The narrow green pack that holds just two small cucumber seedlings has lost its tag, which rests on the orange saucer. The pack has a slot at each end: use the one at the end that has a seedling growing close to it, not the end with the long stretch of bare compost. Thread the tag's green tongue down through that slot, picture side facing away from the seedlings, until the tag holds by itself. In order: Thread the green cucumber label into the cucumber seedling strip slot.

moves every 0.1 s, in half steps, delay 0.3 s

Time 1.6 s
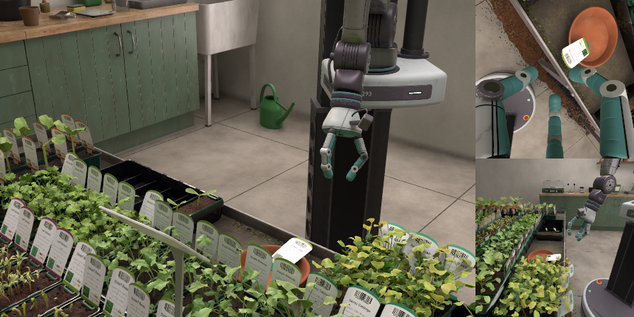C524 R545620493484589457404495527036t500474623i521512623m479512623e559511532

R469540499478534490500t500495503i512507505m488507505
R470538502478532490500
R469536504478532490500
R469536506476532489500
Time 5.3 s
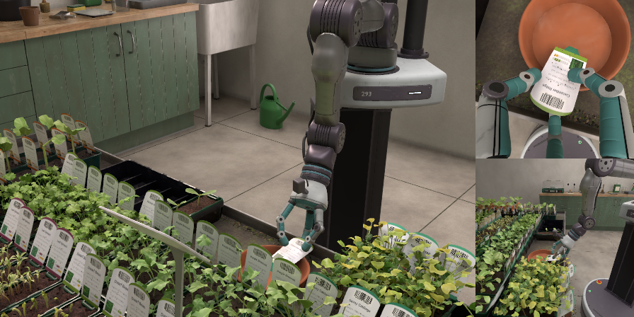C524 R527651481471576442439533573033t500476623i520512623m480512623e545549518

R491490509488504505500
R484494512487504507500
R481496515491506504500
R479494514496506503500
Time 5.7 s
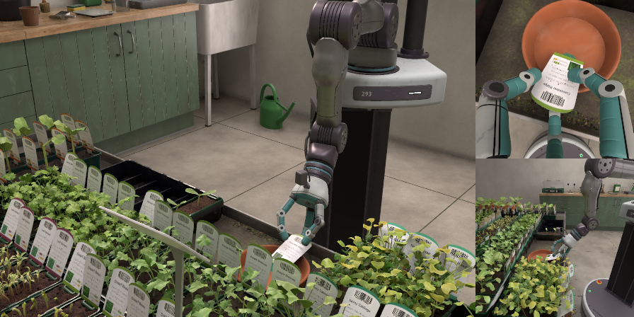C524 R527648481467569435438537570033t500476623i520512623m480512623e545550518

R479494514499506502500
R477496513500506500500
R482498508
R491498504500502500500
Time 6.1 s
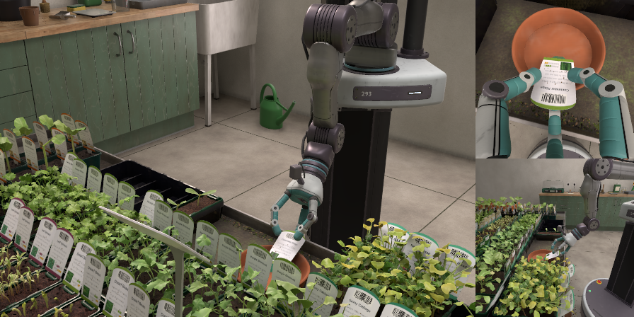C524 R524647483463565433440538570033t500476623i520512623m480512623e542552519

hold
hold
hold
hold
